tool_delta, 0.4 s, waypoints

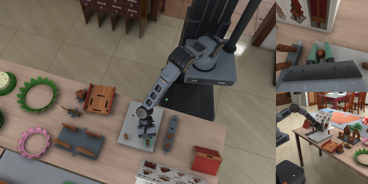R 53 1297 324, 9 65 -76, -99 0 -11, 19. Base. Camera 2065, 0 90 44, 100 0 0

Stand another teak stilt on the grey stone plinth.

R498500501500501500517 B500500500
